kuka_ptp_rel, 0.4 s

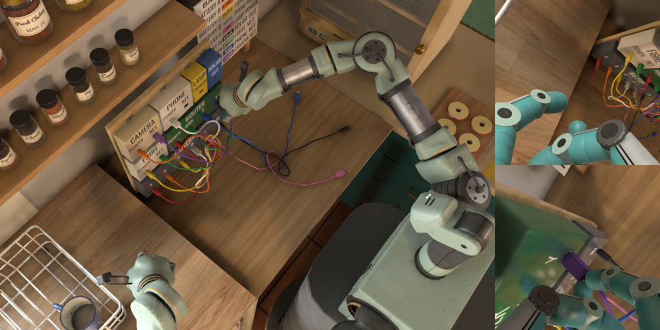R joints 112 20 -124 85 99 -65 -96, 674 -133 176, 53 -6 -85, -85 -8 -52, 21, tips 0 27 100, 6 14 145, -8 11 145. L joints 81 75 -52 120 -120 95 -7, 482 338 299, 58 -27 -77, 70 -31 64, 29, tips 0 -29 102, 17 -9 146, -17 -9 146. Torso joints 385. Base. Camera 148 435 1333, 27 -36 -89, -77 -64 2

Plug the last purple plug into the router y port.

R: PTP_REL {A1 0.15, A2 0.18, A3 -0.22, A4 1.12, A5 -0.58, A6 -0.01, A7 1.10}
R: GRIP(9.8)
R: SET_thumb({thumb_x 0.0, thumb_y -0.1, thumb_z -0.9})
R: SET_index({index_x 3.1, index_y 5.2, index_z 3.4})
R: SET_middle({middle_x -2.8, middle_y 2.8, middle_z 2.6})
L: PTP_REL {A1 -0.01, A2 -0.06, A3 -0.03, A4 -0.11, A5 -0.02, A6 -0.01, A7 -0.06}
L: GRIP(29.1)
